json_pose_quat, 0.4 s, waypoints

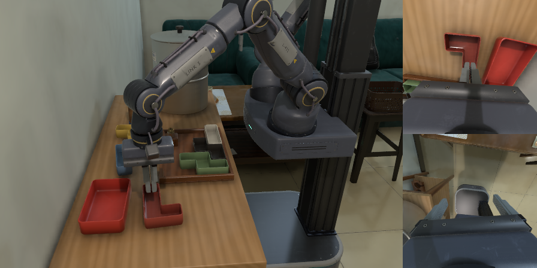R 73 -442 181, 0 0 -100, -98 -21 0, 110. L 507 473 74, 0 0 -100, 99 10 0, 3. Base. Camera 438 1136 556, -7 -88 -46, -100 8 0
{"right": {"position": [0.073, -0.442, 0.181], "rotation": [0.002, -0.778, 0.628, 0.001], "gripper": 0.110}, "left": {"position": [0.507, 0.473, 0.074], "rotation": [0.002, 0.669, 0.743, 0.001], "gripper": 0.003}, "base": [0.000, 0.000, 0.000]}

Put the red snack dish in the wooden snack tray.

{"left": {"position": [0.507, 0.473, 0.035], "rotation": [0.002, 0.669, 0.743, 0.000], "gripper": 0.006}}
